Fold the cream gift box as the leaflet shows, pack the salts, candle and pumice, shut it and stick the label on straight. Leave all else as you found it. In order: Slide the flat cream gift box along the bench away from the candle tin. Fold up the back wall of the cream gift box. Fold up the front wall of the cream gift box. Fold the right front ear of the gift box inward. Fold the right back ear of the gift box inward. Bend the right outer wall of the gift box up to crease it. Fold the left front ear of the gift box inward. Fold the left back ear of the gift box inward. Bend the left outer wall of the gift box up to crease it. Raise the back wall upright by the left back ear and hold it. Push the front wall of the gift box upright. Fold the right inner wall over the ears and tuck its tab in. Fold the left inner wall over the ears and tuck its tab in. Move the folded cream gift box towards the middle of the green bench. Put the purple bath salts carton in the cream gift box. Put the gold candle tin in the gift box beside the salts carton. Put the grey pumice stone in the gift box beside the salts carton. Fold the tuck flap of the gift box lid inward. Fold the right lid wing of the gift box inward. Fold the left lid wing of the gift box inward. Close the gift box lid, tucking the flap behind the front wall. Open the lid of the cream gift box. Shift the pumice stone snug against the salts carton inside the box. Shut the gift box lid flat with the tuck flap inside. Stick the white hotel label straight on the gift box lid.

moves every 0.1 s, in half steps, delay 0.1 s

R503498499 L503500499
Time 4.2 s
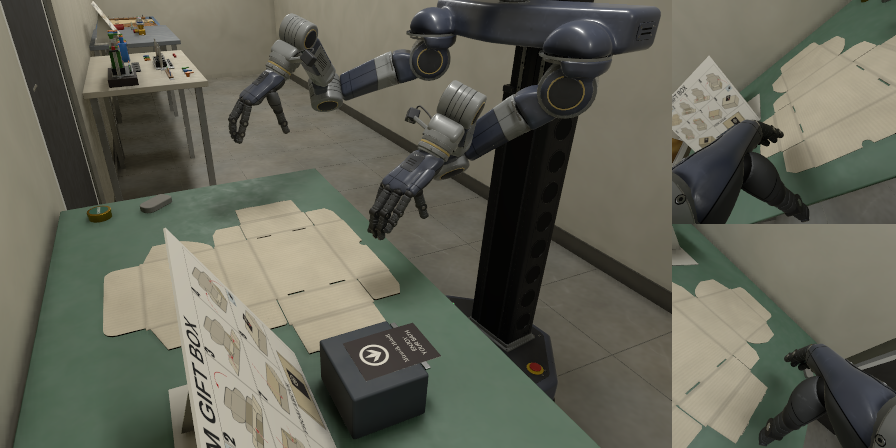C528 R456588520500600500413500450096t515488623i521606624m504606625r487607622l472604602e492582596 L528610452500600500587500550096t515512623i521394624m504394625r487393622l472396602e564605521

B497505494
B492516479
B486528464
B483534457
B484531463
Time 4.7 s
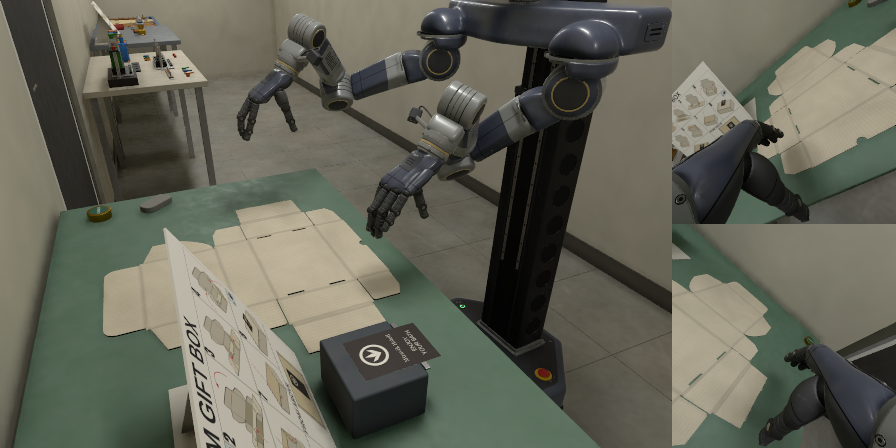C528 R464588528500600500409500459096t515488623i521606624m504606625r487607622l472604602e506582599 L529610453500600500591500541096t515512623i521394624m504394625r487393622l472396602e571605518

B491518478
hold
hold
hold
hold
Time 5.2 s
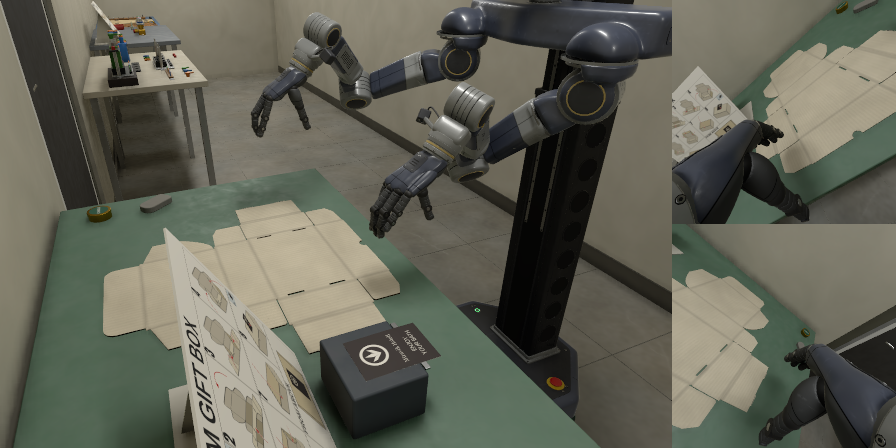C528 R466589530501600500407501462096t515488623i521606624m504606625r487607622l472604602e513582600 L529610453501600500593500538096t515512623i521394624m504394625r487393622l472396602e574605517

hold
hold
hold
hold
hold
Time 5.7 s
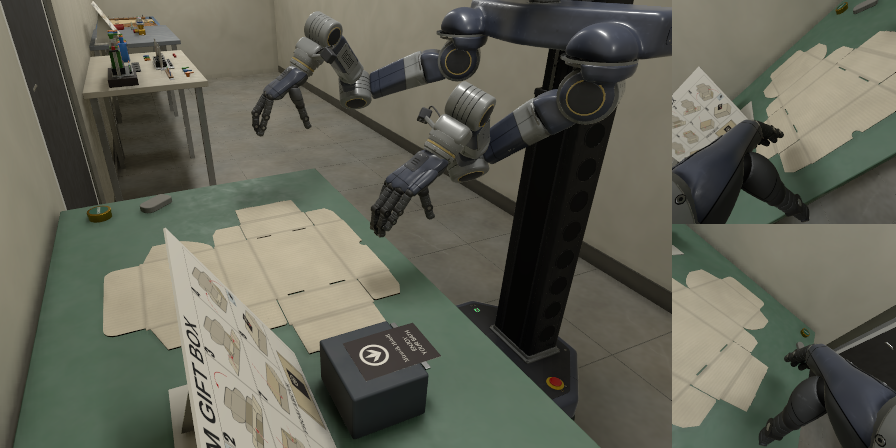C528 R467588530500600500407500462096t515488623i521606624m504606625r487607622l472604602e513582601 L529610453500600500593500538096t515512623i521394624m504394625r487393622l472396602e574605517

hold
L503498499
L494496499499500502500
L478490499500502504500e491500490
L463484499501504507500e486500483
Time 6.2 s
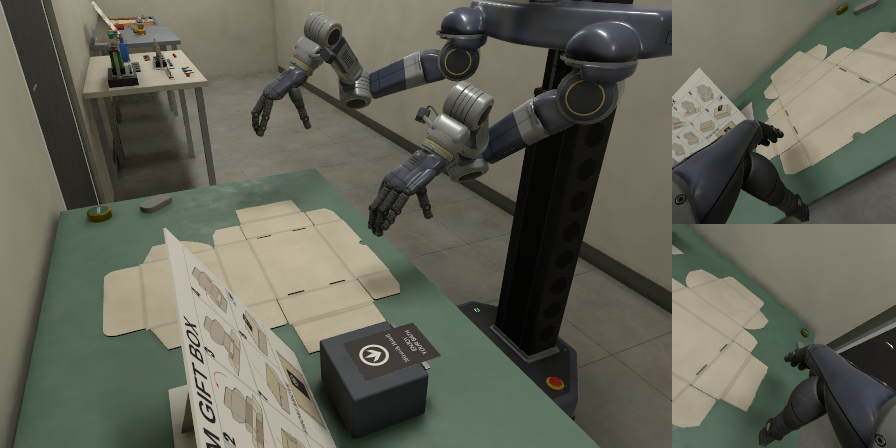C528 R467588530500600500407500462096t515488623i521606624m504606625r487607622l472604602e513582601 L528609453499600500593501538096t515512623i521394624m504394625r487393622l472396602e574605517

L451480498500506509500e482500477
L439474499499506513500e480500471
L428468500499508513500e476500465
L420466503501508513500e475500458
L415466504501510513500e474500451
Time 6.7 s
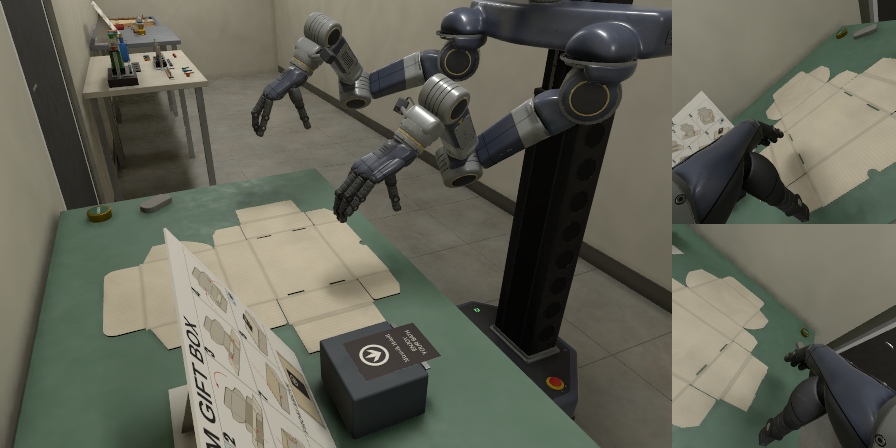C528 R467588530500600500407500462096t515488623i521606624m504606625r487607622l472604602e513582601 L508602453489599500594510531096t515512623i521394624m504394625r487393622l472396602e568604508

L412470506501510512500e474500445
L412476506502510510500e475500438
L412486505504510506500e477500433
L417498504505508502500e481498426
L425510501507506499500e485498421
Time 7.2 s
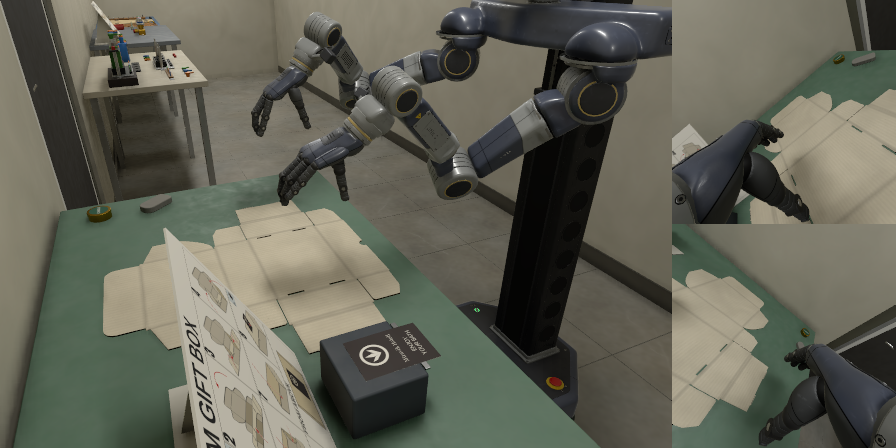C528 R467588530500600500407500462096t515488623i521606624m504606625r487607622l472604602e513582601 L486597455484599503596515523096t515512623i521394624m504394625r487393622l472396602e562604494

L438520496507506494500e487496417
L454522495504510491500e489490416
L470514493501512487500e491482417
L485506489499514487500e493474418
L497506481498516484500e497470420
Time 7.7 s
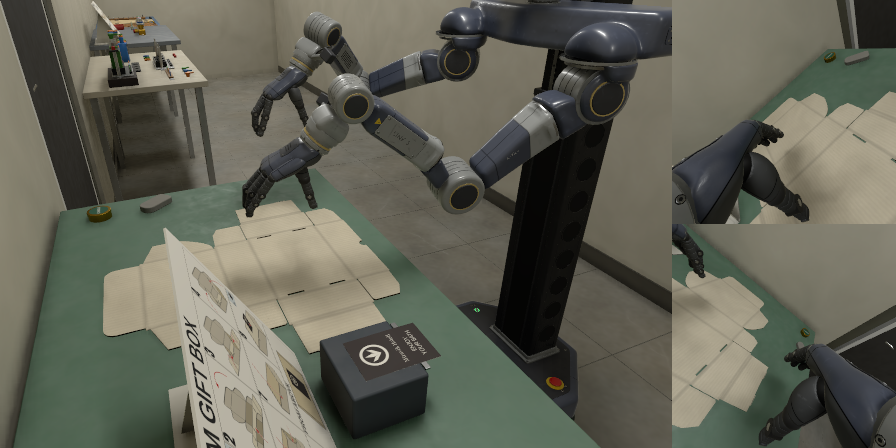C528 R467588530500600500407500462096t515488623i521606624m504606625r487607622l472604602e513582601 L472601454494600507599505515096t515512623i521394624m504394625r487393622l472396602e558601472

L509514471497514481500e500470421
L519522458497508477500e505468421
L527528444498504475500e510466423
L536532435499500473500e515466428
L542534431499496473500e517466433
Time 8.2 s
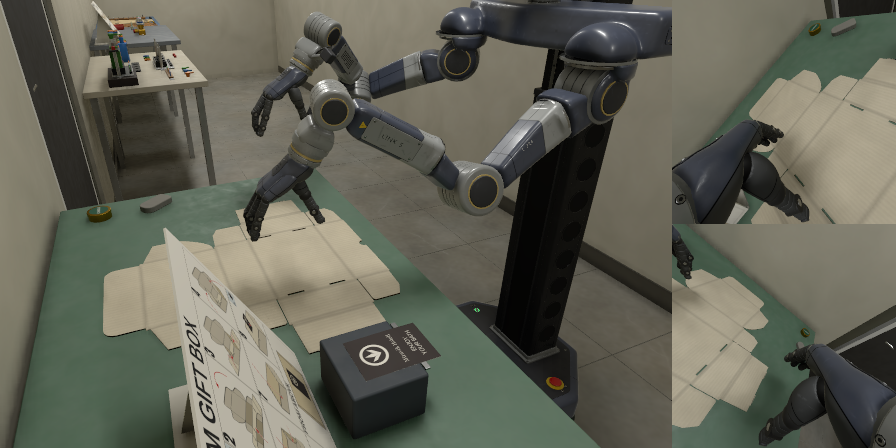C528 R467588530500600500407500462096t515488623i521606624m504606625r487607622l472604602e513582601 L478608441519598504598481507096t515512623i521394624m504394625r487393622l472396602e561591447

L545532428499492473500e521466439
L551528426500490476500e522470446
L552526429501488478500e523474453
L551522435502488481500e519474458
L548516442501490483500e520476465
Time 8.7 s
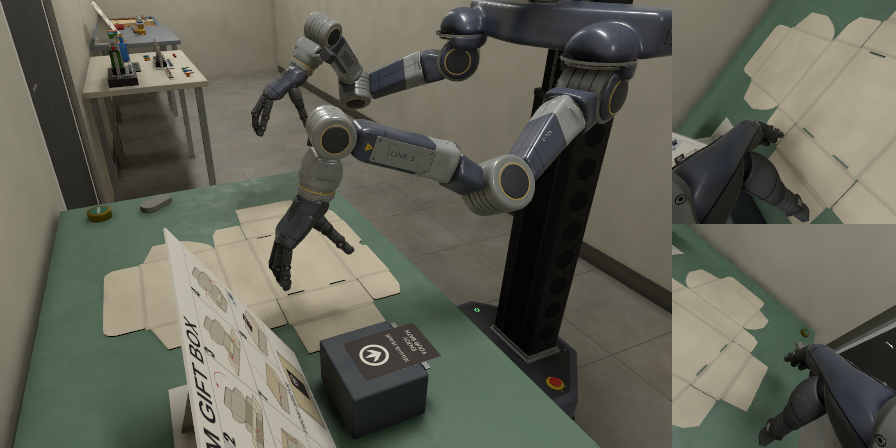C528 R467588530500600500407500462096t515488623i521606624m504606625r487607622l472604602e513582601 L492616421540591508590459515096t515512623i521394624m504394625r487393622l472396602e567584432

L542514451502490486500e516480474
L533510460500490489500e511484481
L525506474501494492500e508488488
L515502485500496496500e503490493
L509500495
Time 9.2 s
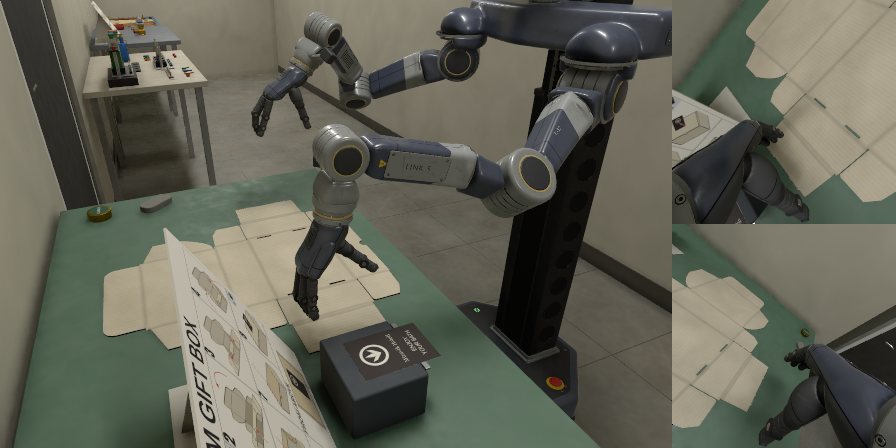C528 R467588530500600500407500462096t515488623i521606624m504606625r487607622l472604602e513582601 L500619412548587512584450521096t515512623i521394624m504394625r487393622l472396602e571580427

L504498502500500500500
hold
L502498501
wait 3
L504498502
hold
L504498502
hold
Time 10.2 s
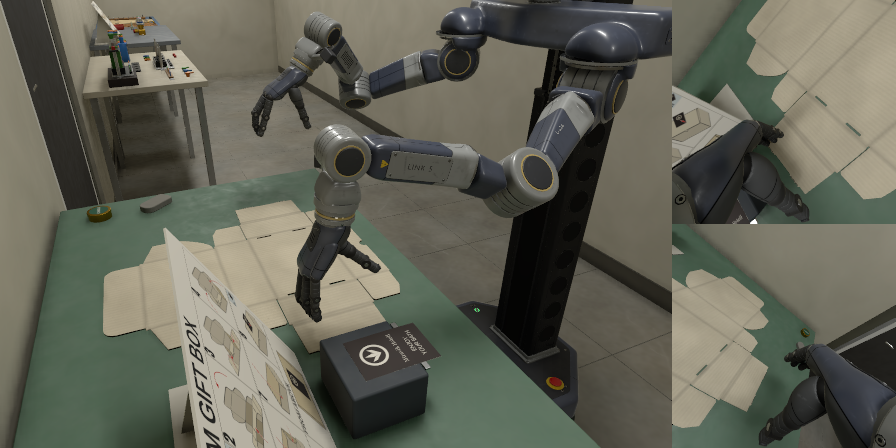C528 R467588530500600500407500462096t515488623i521606624m504606625r487607622l472604602e513582601 L501619412548587512584450521096t515512623i521394624m504394625r487393622l472396602e571580426

hold
Lt502499500i500499499
Lt527482502i501494497m500494499r500498500
Lt554452492i503477488m500480496r499489496l498497498
Lt555425473i504470481m500466488r497476488l495493495
Lt523413456i504474480m500467484r496473484l491486489
Lt488430459m500480487r496475481l491484486
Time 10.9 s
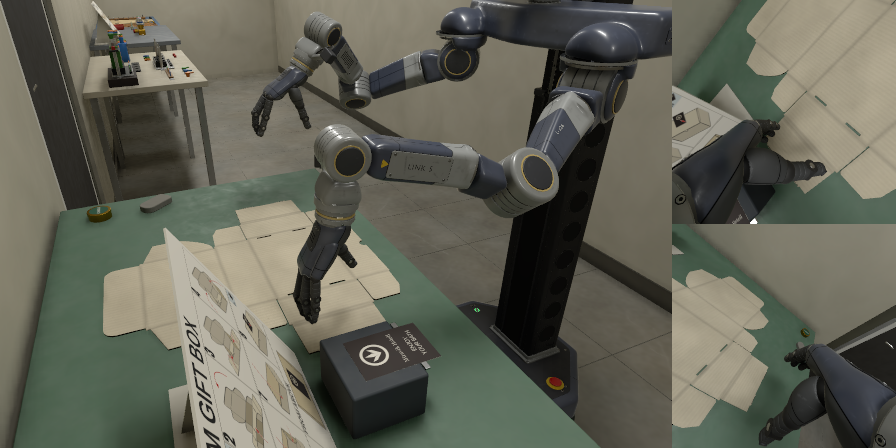C528 R467588530500600500407500462096t515488623i521606624m504606625r487607622l472604602e513582601 L501619412548587512584450521080t569467616i524373613m504372621r486380617l470394601e571580426

Lm500490491l493489489
Lt483484491i501496495m501493492r499493493l497496495
Ll499500499
Rt502501500i500501499 Lt496498499m500497497
Rt527518502i501506497m500506499r500502499 Lt498499500
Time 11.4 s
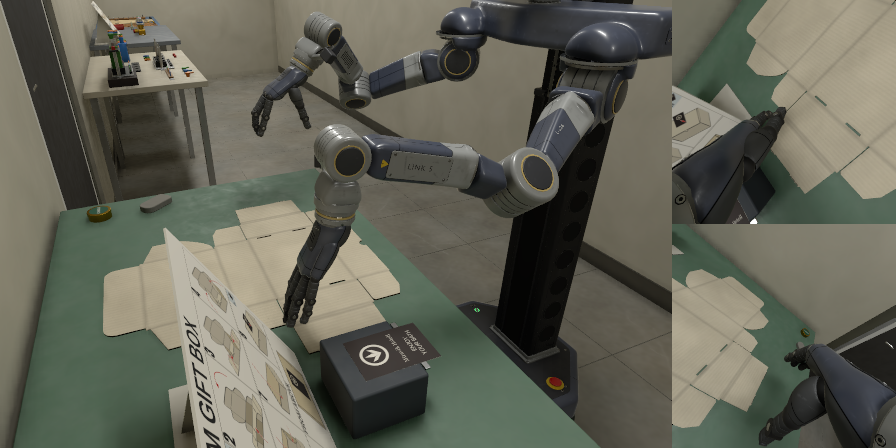C528 R467588530500600500407500462096t515488623i521606624m504606625r487607622l472604602e513582601 L501619412548587512584450521029t557397575i527357598m505348603r482355598l461381590e571580426

Rt554548492i503523488m500519496r499511496l498503498 Ll499495494
Rt556575473i504530481m500533488r497525488l495507495
Rt523587456i504526480m500533484r496528484l491514489
Rt487570460m501521486l491516486
Rt477540476m501510491r498510492l493511489
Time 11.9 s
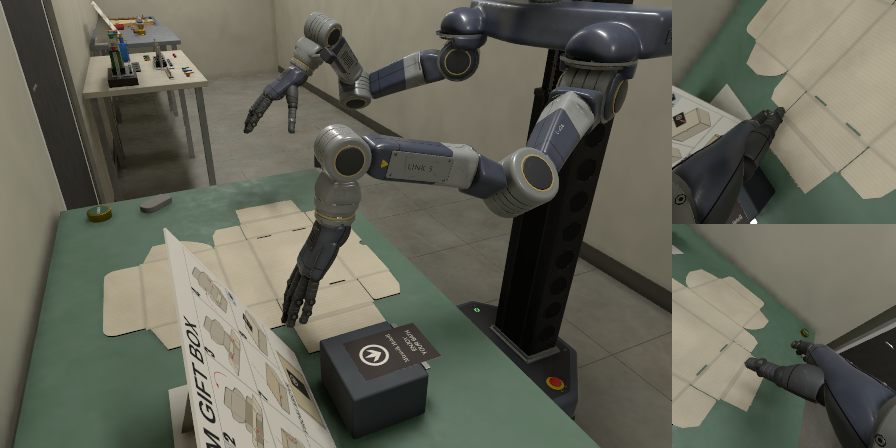C528 R467588530500600500407500462060t580563599i525635606m504639614r485631611l467610598e513582601 L501619412548587512584450521029t555396575i527357597m504347602r482355598l461380589e571580426

Rt488514491i501504495m500508492r499508492l497504495
Rt492505498m500505495r499506493l499500499
R495514496502498495500m500503497
R482550481510494478500t496502500
R470582469518490464500t499501499l499505494
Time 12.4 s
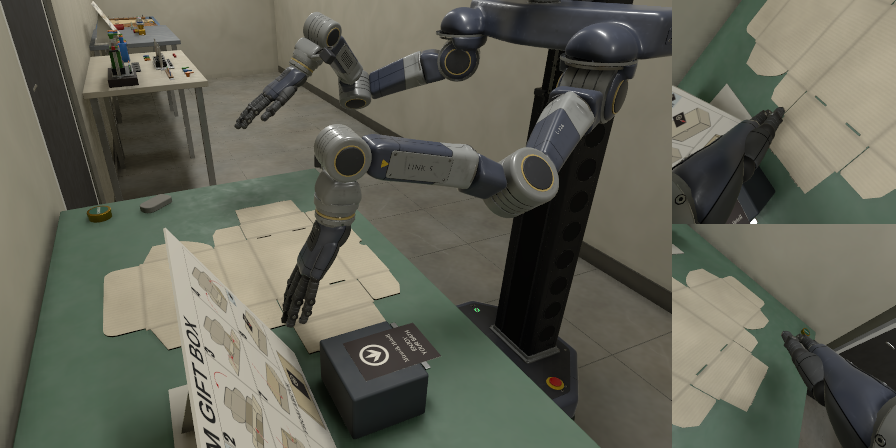C528 R467589530502600501408502462030t557603575i527643597m504653602r482644598l461618591e512582600 L501619412548587512584450521029t555396575i527357597m504347602r482355598l461380589e571580426

R464592464520488461500
R465590465519488462500t501500499
R470582469517490466500t500500499
R475574473514490469500
R486548483509494480500
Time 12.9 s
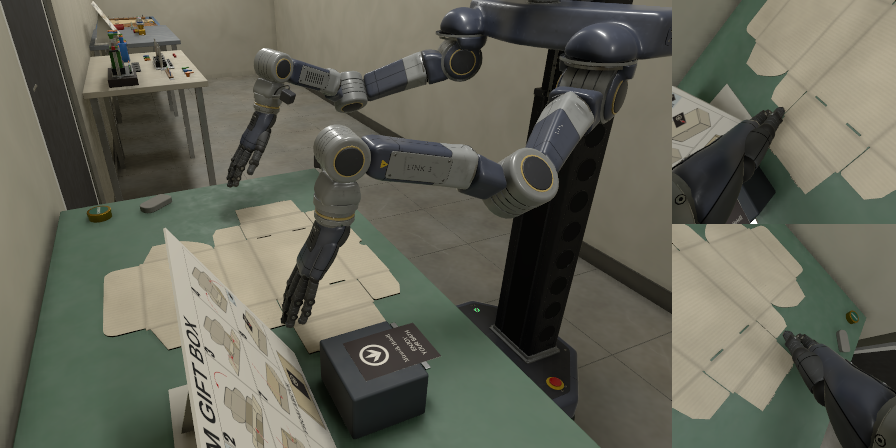C528 R459612521535591520420541457030t556604574i527643597m504653602r482645597l461620589e508579581 L500619412548587512584450521029t555396575i527357597m504347602r482355598l461380589e571580426

R496518494
hold
hold
hold
hold
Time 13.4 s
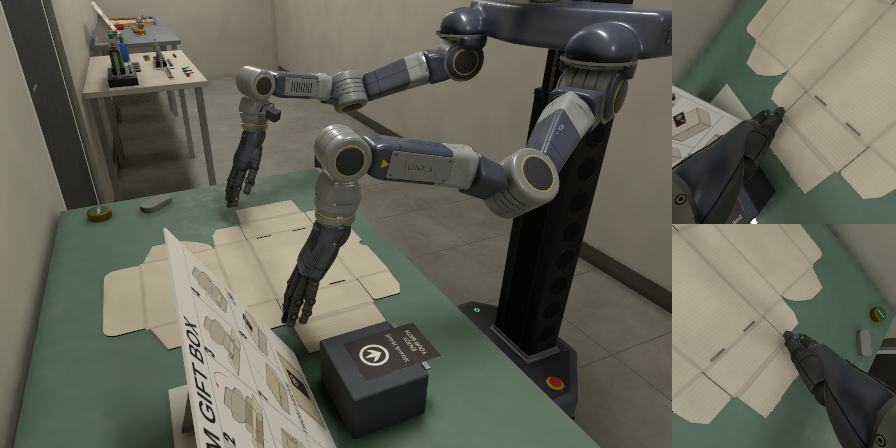C528 R457619519543587525425550456030t556604574i527643597m504653602r482645597l461620589e507577574 L501619412548587512584450521029t555396575i527357597m504347602r482355598l461380589e571580426

R502498501
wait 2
R505522502 L497512516500480500500
R506548501e505518502 L491524531500458500500
R504550500 L484530537500450500500
R503536503 L482528531499454502500
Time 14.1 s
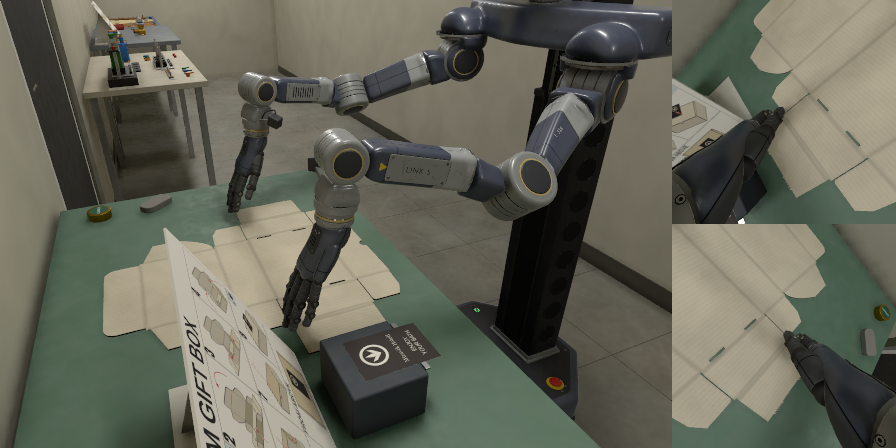C528 R458624519543587525425549456030t556604574i527643597m504653602r482645597l461621588e508580575 L499621415546587520580450534029t555396575i527357597m504347602r482355598l461380589e571583428

R503518503 L495520511499484502500
L511512490500518500500
L516510479500532500500
L517512477500534500500
R502500501 L517510477500534500500
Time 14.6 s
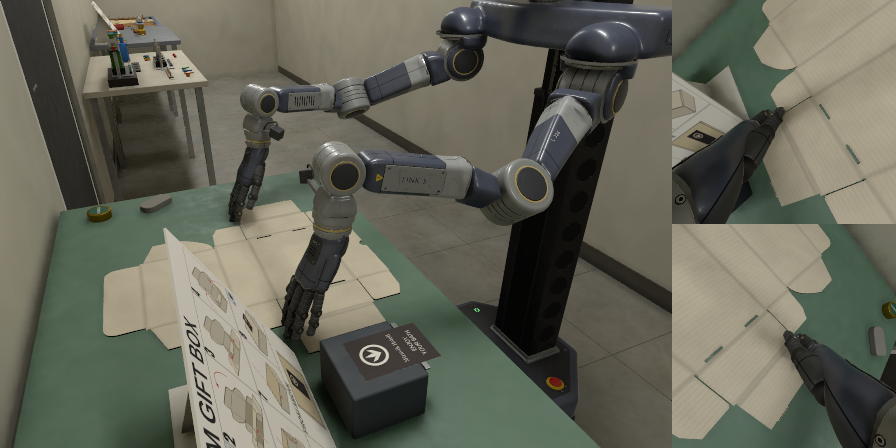C528 R458629519542587524424549456030t556604574i527643597m505653602r482645597l461621588e509582575 L499627416544587522578451539029t555396575i527357597m504347602r482355598l461380589e572586429

L515508481500532500500
L511506490500520500500
hold
hold
Rm499500501 Lm501501501
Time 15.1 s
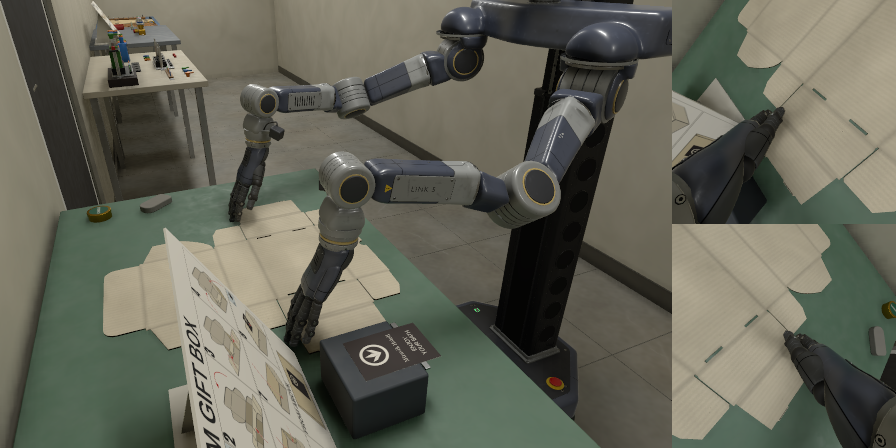C528 R458629519542587524424549456030t556604574i527643597m505654602r482645597l461621588e508582575 L501629412547587512585451521030t555396575i527357597m503346601r482355598l461380589e573586427

hold
R505502502 L505502502m502501501
R509504504m500497503 L509504504
R513502506 L512504508m501502502
R515502507m500497503 L514502508m501503503
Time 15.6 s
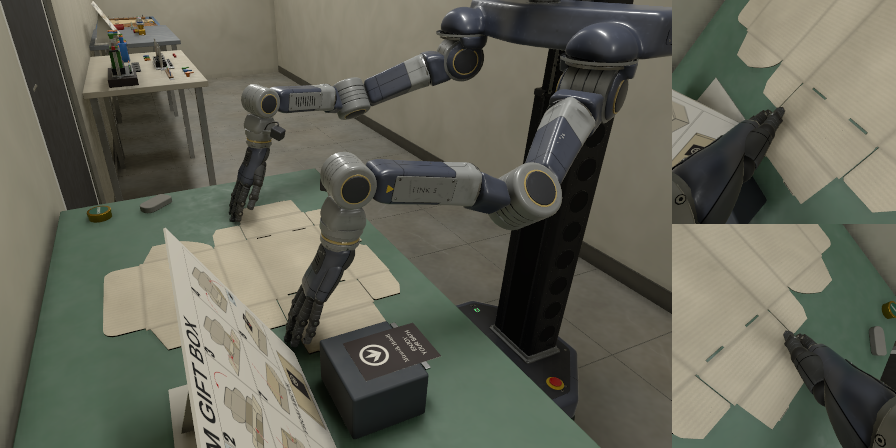C528 R458629520542588524424548456030t556604574i527643597m504654601r482645597l461621588e509583577 L502629412547588512585452521030t555396575i527357597m504344599r482355598l461380589e575588427

Rm500499500 L513500506m501504505
Rm501500500 Lm501503504
Rm501499501 Lm501504504
R504500502m501498502 L503502503m501505505
Rm501497503 Lm501505506 B499500500
Lm500504505 B492501500
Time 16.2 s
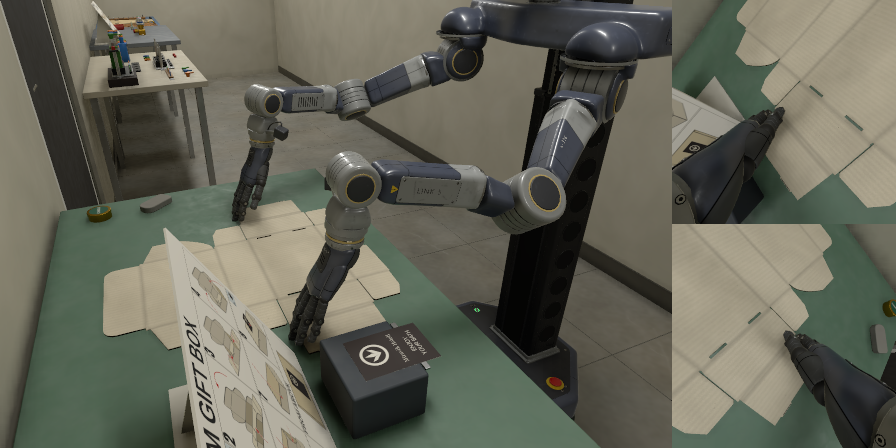C528 R460629520542587524424549456031t556604574i527643597m504655600r482645597l461621588e509584577 L504629412547588512585452521030t555396575i527357597m505346600r482355598l461380589e576588427

B482502499
Rm501497503l500499500 Lm500506507 B478503499
Rm501497504 B485502500
Rm500497504
Rm500499502l499504495 Lm500503503
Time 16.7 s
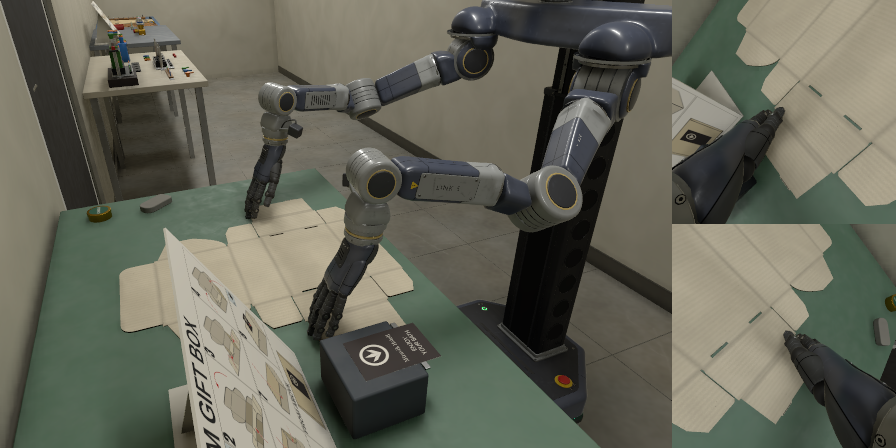C528 R469628523542588524424548456030t556604574i527643597m505654601r482645597l461619590e517584579 L513628415547588512585452521028t555396575i527357597m505349604r482355598l461380588e583588429

hold
Rm499500500
Rm499502498
Lm500499499
Rm499502498 Lm500498498
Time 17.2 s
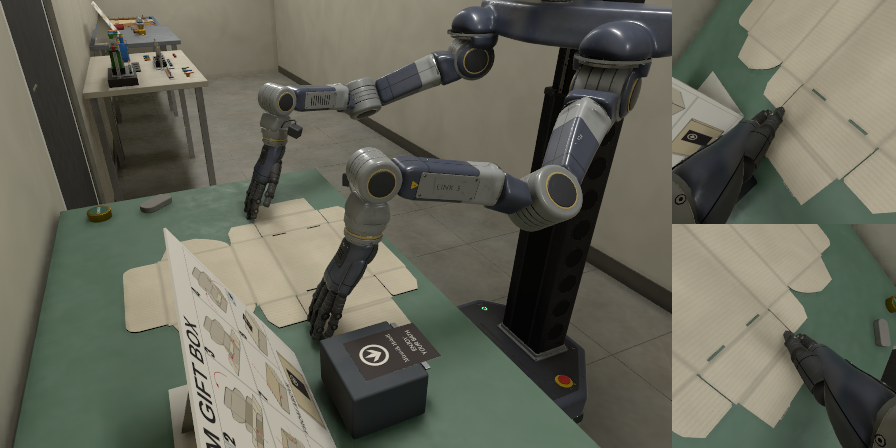C528 R467629522542588524424548456029t556604574i527643597m505652603r482645597l461621588e516584579 L510629415546588511585453521027t555396575i527357597m505351606r482355598l461380588e583589429

Lm500498498
Rm498502498 Lm500497497
R502500501500500500500 L502500501500500500500m500497496
R516502514m498502498 L518502514501500498500m500496496
R537504534501500498500m499500499 L544504535502498495500m500497497
R549502546502500496500 L557502545m501499499
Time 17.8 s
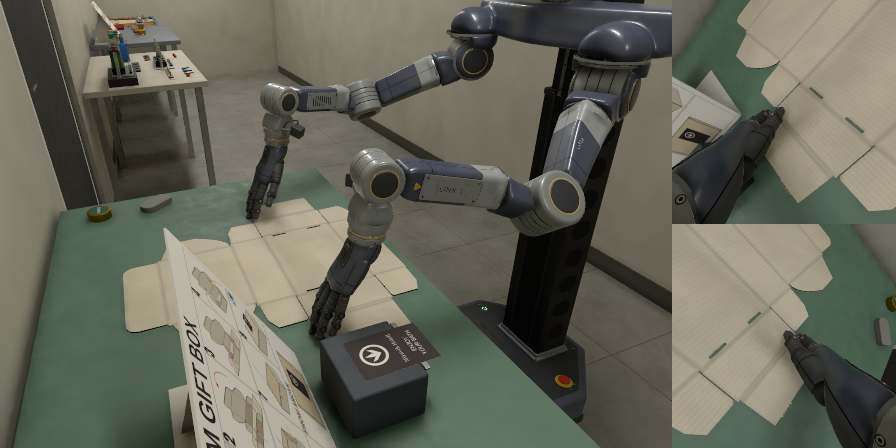C528 R469629524542588524424548456031t556604574i527643597m504656599r482645597l461621588e517585581 L513629416546588512585452521030t555396575i527357597m504345599r482355598l461379588e584590428

R551500547 L557500545m501501502
R551502543 L551500543m501502503
R547502541m500499502 L546502540
R547500541e521518542 L546502540
R547500543m501497504 L547500543m501503504
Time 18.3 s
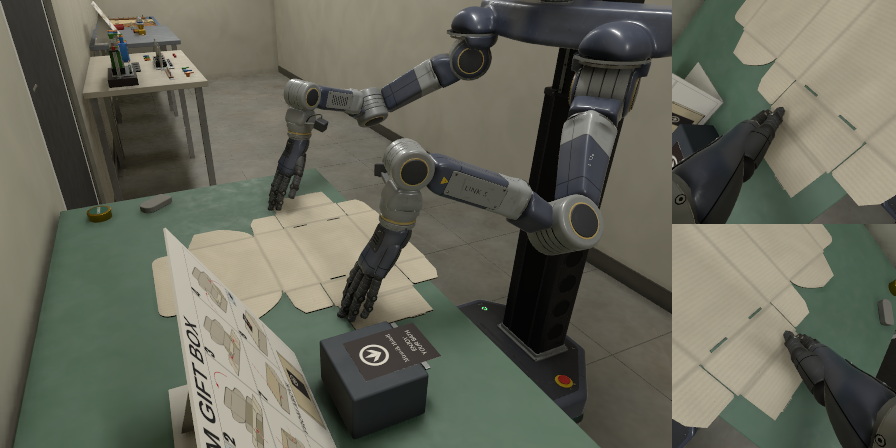C528 R483629537542588524424548456032t556604574i527643597m504658597r482645597l461621588e524595598 L527629429546588512585452522031t555396575i527357597m504342597r482355598l461379588e596603430

R547500541m501494507 L547500543m501504505e526520505
R547500541 L546500540e524518506
R547502541m500494506 L546500540m502504505e523520508
R546502540m500495506 L546502540m502504505e527512499
R533502528 L533502528502502496500m502505505e518502493
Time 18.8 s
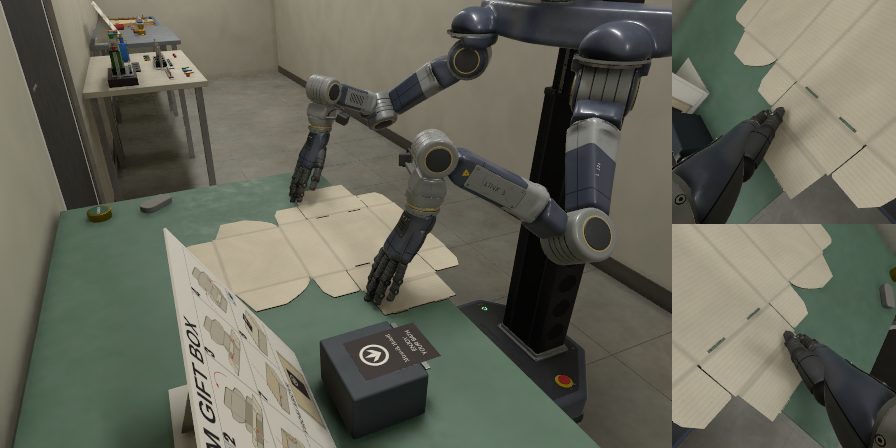C528 R494629547542588524424548456031t556604574i527643597m505655600r482645597l461621588e531600606 L538629439546588512585452522031t555396575i527357597m504344599r482355598l461379588e603609431

R516502514 Le504498495
Rm499495506 L503502503m501506506
Rm499494506 Lm501506506
Rm499494507l500499500 Lm501506506
R498496495 L498496495m501507507e494486489
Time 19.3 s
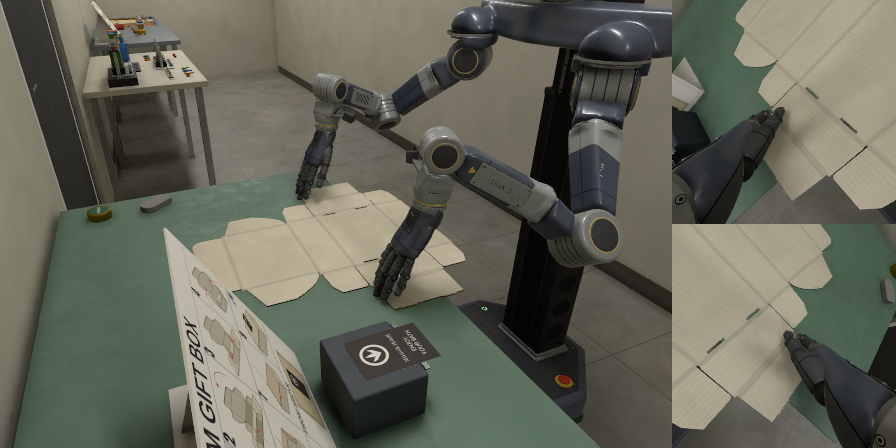C528 R497629549542588524424548456030t556604574i527643597m505654601r482645597l461621588e534602609 L541629441547588512585452522030t555396575i527357597m504346600r482355598l461379588e606609431

R491490485m499494506 L491490485e492470474
R489480484l499504495e473474488 L488482482m501506506e490460469
R492472488m500497503e473462501 L489472486500500500500m499504504e490458469
R513464495499492502500m500503497e483458519 L485474474500512511500m499498499e504468476
R542458499493482506500m501505495e494458537 L478484451497530525500m499496497e523488482
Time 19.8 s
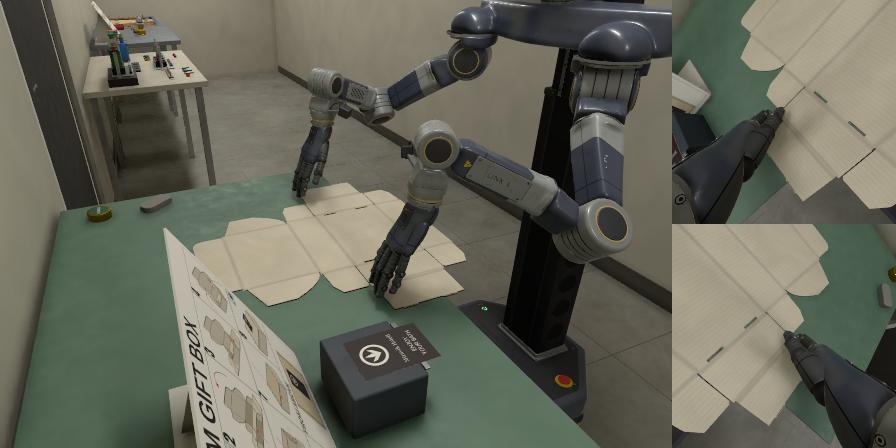C528 R495624546542587525425549456027t556604574i527643597m504648607r482645597l461620589e529597608 L538625438547588511585452520026t555396575i527357597m505354608r482355598l461379588e605602425

R564474498490470509500e511472549 L471492437498538534500m499495496e531500490
R577498495488460508500e528502541 L466494434500538535500m500496496e527502494
R577512490485456509500e537526530 L461502436502536536500e522506501
R571518488485456509500 L456514441504536535500l500501500e509516510
R569518487485456509500 L455524449507536534500
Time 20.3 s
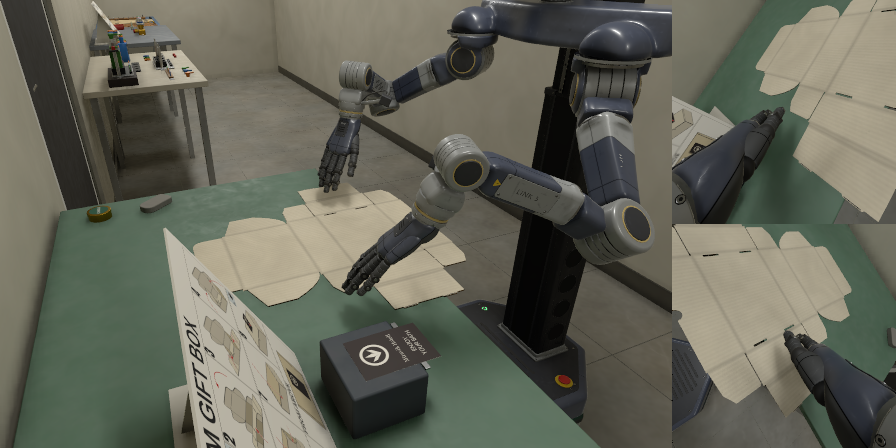C528 R513622545526593527441537428030t556604574i527643597m505653602r482645597l461620588e534593619 L527624420520598500597481488029t555396575i527357597m505347602r482355598l461379588e611601422

R566516484485456509500 L452532455509536535500
R565516481487456510500 L450538460509534535500l499496495
R563518478486456511500 L449542468509530535500
R551534475488460508500 L454548486509518533500
R536556472491466505500 L462556507508504530500
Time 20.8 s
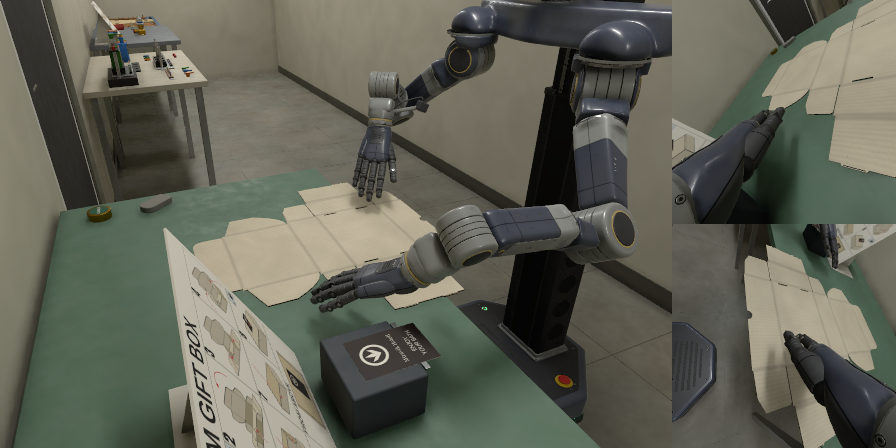C528 R530629539505598521478521405030t556604574i527643597m505653602r482645597l461621588e547604622 L511636410486599509589516458029t555396575i527357597m505347602r482355598l461380588e606605426

R522554481495480502500 L474560530506490525500
R508538493497492501500 L484558545504480520500
R501526498e509504504 L494538537503482512500
R499526502 L499514517
R499520502m500499501 L501502503
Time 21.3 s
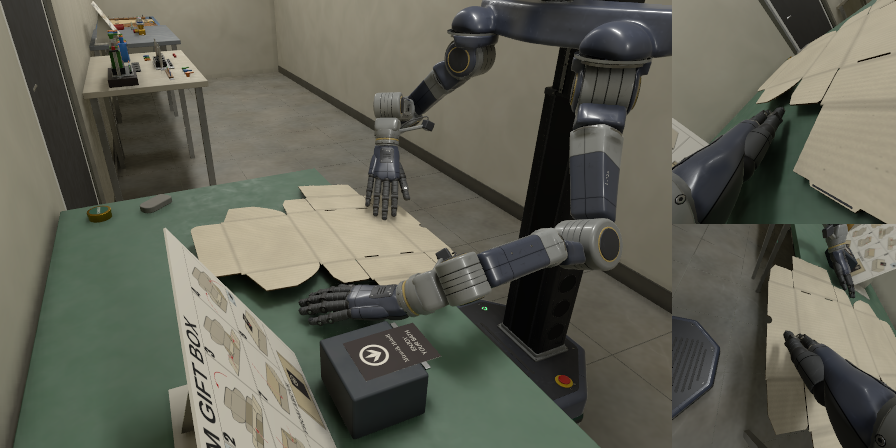C528 R533639536502598518487518402030t556604574i527643597m504654601r482645597l461621588e552608623 L506648417470595510590531469029t555396575i527357597m505347602r482355598l461379588e610615436

hold
Rm500499502
L502498501
Rr500499501
L498500504
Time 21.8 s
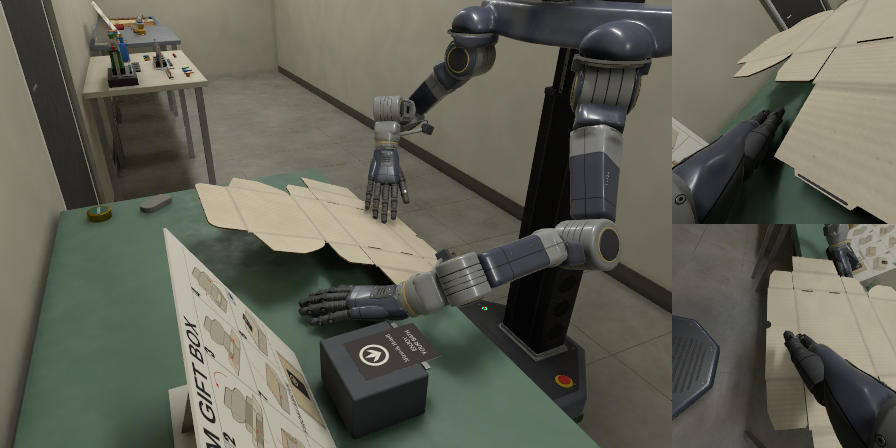C528 R533641536502598517487518402030t556604574i527643597m505654602r482645597l460621588e553608623 L506648417470595510590531469029t555396575i527357597m505347602r482355598l461379588e611616437

Rr500499502 L484502521501508503500
Rr500499502 L469504541504514506500
L463504549503516508500
Rr499500500 L462504551502518505500e468488499
Rm500499500r500499501 L465504550503518503500e462482496
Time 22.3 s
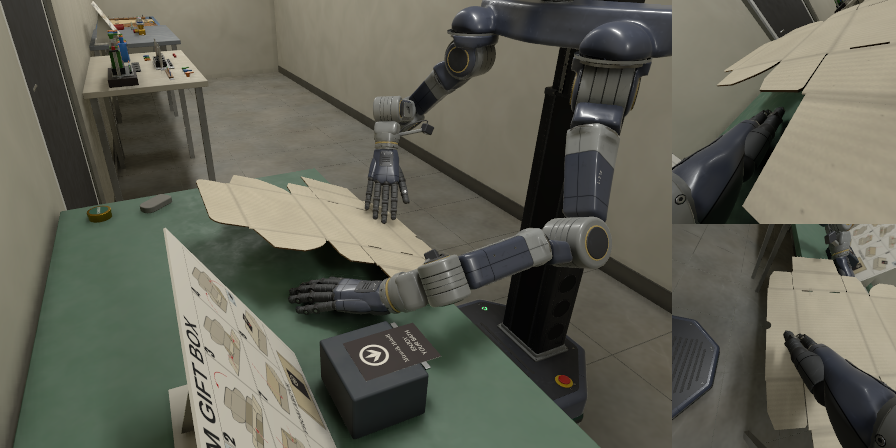C528 R533641536502598517487517402030t556604574i527643597m505654602r483645597l460621588e553608623 L498649427468593516584536459029t555396575i527357597m505347602r482355598l461379588e604614437

R501500498500504500500 L466502551505520502500e459480499
R501496483486512502500m499499500r500499501 L468500551506522501500
R501492468473522506500m499500498r499500500 L470498548504520500500
R495494452471526507500m499502496l500499500 L482498529
R489502442475526506500m499503495 L497498512502504501500t500500499
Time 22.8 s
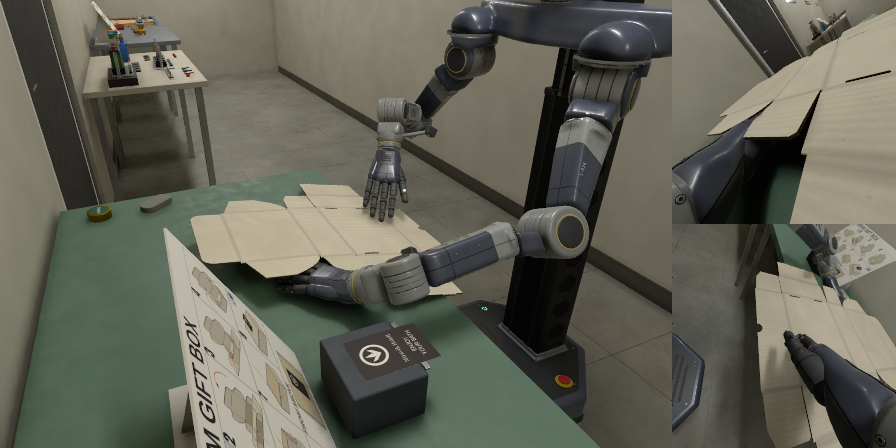C528 R532640530500600503476503403028t556604574i527643597m505650606r482644598l460621588e560612623 L489650439471592524576538447029t555396575i527357597m505347602r482355598l461379588e594610437

R486506439479524508500r500500499 L505500504
R484506438482524507500l499504495 L508500506502500501500
R481504439486526507500 L510500507504498502500
R481504439488526508500 L511500509t499500500
R483516444490524507500 L511502509504500502500t500500501
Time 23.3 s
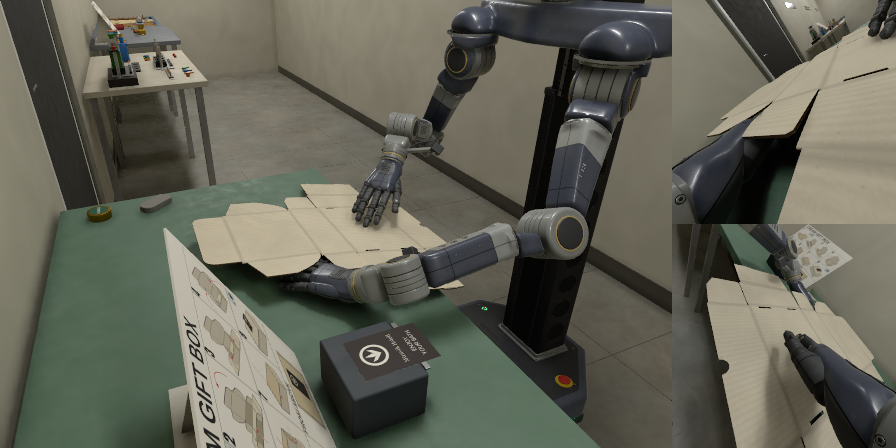C528 R527641512493599487454485413029t556604574i527643597m504651606r482644597l461620589e567622611 L491650441470592527576540448029t555396574i527357597m505347602r482355598l461379588e595610438

R486530454493520506500 L509500509
R491548472494514504500 L506500505
R497560488497508501500m500502497
R498546499m500501498r500501500 L501498503499500502500
R500528504m500499500r500501500 Lt500500499i500499499
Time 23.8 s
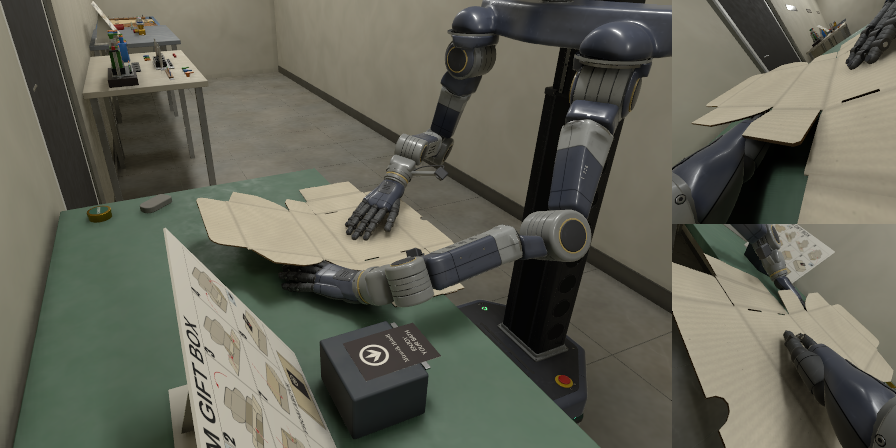C528 R524649502485597479443475422032t556604574i527645595m504656598r482646595l460621588e574627603 L492651442470591528576541449029t555396575i526357597m505347602r482355598l461379588e597612439

Rm500498502r501498502l500502497
Rm500497502r501497504l500502497 Lt501500499
Ri500498503m501497502r501496504l500502496 Lt501500499i501499500
Rm501497502r501496505 Lt500499499
Ri500496505m501497501r500497504l499502496 L499492517505508498500
